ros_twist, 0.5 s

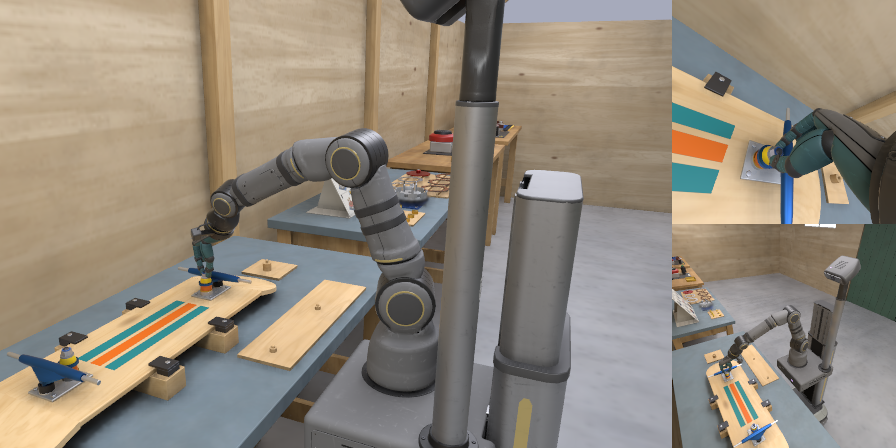R 542 -58 110, -1 2 -100, 90 -44 -2, 3, tips 11 28 104, 14 50 106, 5 37 55. Base. Camera -159 841 559, 37 -88 -29, -92 -39 1

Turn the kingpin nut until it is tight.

twist: {linear: {x: -0.002, y: 0.002, z: 0.003}, angular: {x: -0.01, y: -0.02, z: -1.91}}
gripper: {position: 0.000}
thumb: {thumb_x: 0.002, thumb_y: 0.000, thumb_z: 0.000}
index: {index_x: 0.000, index_y: 0.000, index_z: 0.000}
middle: {middle_x: 0.000, middle_y: 0.002, middle_z: -0.003}
cmd_vel: {linear: {x: 0.000, y: 0.000}, angular: {z: 0.000}}
